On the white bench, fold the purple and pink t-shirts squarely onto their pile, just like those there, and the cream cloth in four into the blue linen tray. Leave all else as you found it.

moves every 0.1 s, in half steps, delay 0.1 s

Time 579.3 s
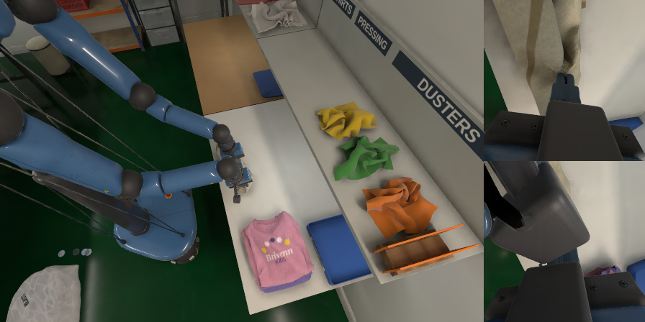C559 R494726355524595520594473518003e401665328 L487739384529595489594474523002e400652412

hold
hold
R500498502 L500500502
hold
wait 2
L500500500500502500520
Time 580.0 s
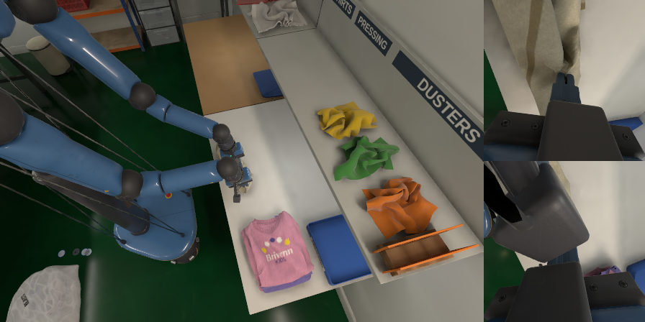C559 R493725356524595520594473518003e401665328 L487739384529595489594474523002e400652412

hold
hold
hold
hold
hold
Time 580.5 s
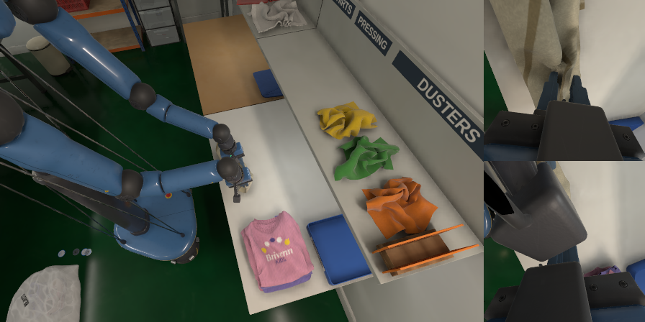C559 R494725356524595520594473518003e401665328 L487739384529595489594474522022e400652412

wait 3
L495482503500500500503
L492466506500500500508
L488454516500500502500
L482446524501500504506
L474446537503500511500
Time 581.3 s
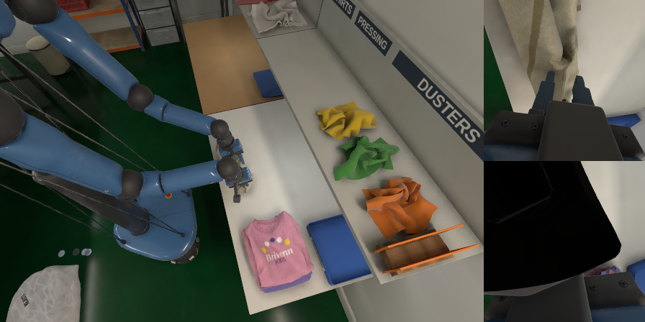C559 R494725356524595520594473518003e401665328 L486732386528595489594475522030e395655414

L471454549508498518505
L468464554509498523500
R500500500 L465472557509500523500
L465480557507500522500
L469488552507500520500
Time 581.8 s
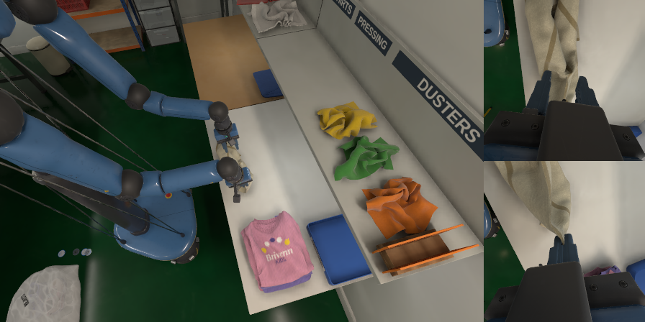C559 R494725356524595520594473518003e401665328 L478720399513599495597488521040e392658418

L473494541506500516500
L480496530505500512500
L490498516
hold
hold
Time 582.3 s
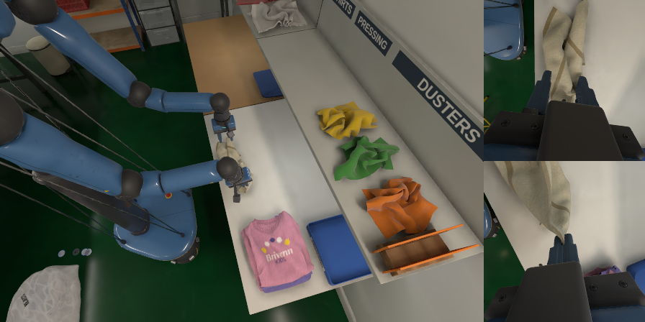C559 R493725356524595520594473518003e401665328 L472719409501600500598500521040e393658421

hold
L491506510500504500500
L483516520500510500497
L476526531500514500500
L470534538500518502500
